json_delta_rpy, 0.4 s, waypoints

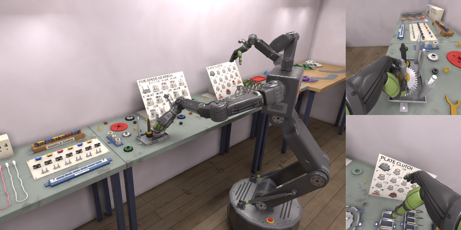R 457 -430 323, 9 15 -98, 86 -51 0, 96, tips 15 -12 123, 21 106 124, 4 106 125, -13 107 122, -28 104 102. L 638 454 62, 53 0 -85, 0 -100 0, 10, tips 16 -29 107, 19 -64 108, 6 -45 62, -10 -43 56, -22 -42 51. Base. Camera -142 1541 769, 47 -77 -42, -85 -52 -1

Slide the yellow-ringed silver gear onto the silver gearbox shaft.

{"right": {"position": {"x": -0.4, "y": -0.6, "z": -0.1}}, "left": {"position": {"x": -0.5, "y": -1.0, "z": -7.1}, "rotation": {"roll": 0.1, "pitch": -0.1, "yaw": 0.0}, "grip": 0.00, "thumb": {"thumb_x": 1.9, "thumb_y": -10.5, "thumb_z": -5.4}, "index": {"index_x": 0.8, "index_y": 12.4, "index_z": -6.7}, "middle": {"middle_x": 0.0, "middle_y": 0.5, "middle_z": 0.3}, "ring": {"ring_x": 0.0, "ring_y": 0.4, "ring_z": 0.0}, "little": {"little_x": 0.5, "little_y": 0.4, "little_z": 0.3}}, "base": {"forward": 0.1, "left": 0.0, "turn_left": 0.0}}
